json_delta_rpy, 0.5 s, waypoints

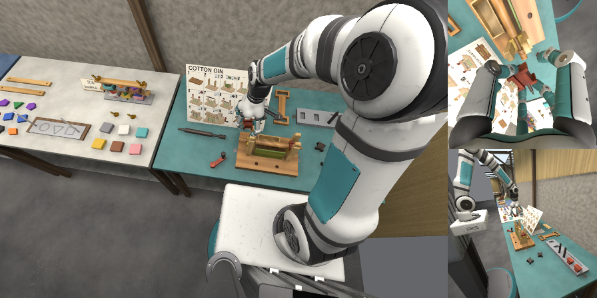R 449 171 1063, -1 6 -100, -18 98 7, 38, tips 0 -26 147, 50 -17 147, 16 23 147, -17 23 147, -50 -16 147. Base. Camera 2 197 1723, 43 7 -90, 16 -99 0

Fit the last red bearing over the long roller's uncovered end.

{"arm": {"position": {"x": -5.2, "y": -30.5, "z": -29.5}, "rotation": {"roll": -1.0, "pitch": 0.3, "yaw": -9.9}, "grip": 0.15, "thumb": {"thumb_x": 0.0, "thumb_y": 9.7, "thumb_z": -3.9}, "index": {"index_x": 0.3, "index_y": -0.1, "index_z": 0.0}, "middle": {"middle_x": -3.0, "middle_y": -6.6, "middle_z": -2.8}, "ring": {"ring_x": 3.7, "ring_y": -6.8, "ring_z": -2.8}, "little": {"little_x": -0.3, "little_y": 0.0, "little_z": 0.0}}}
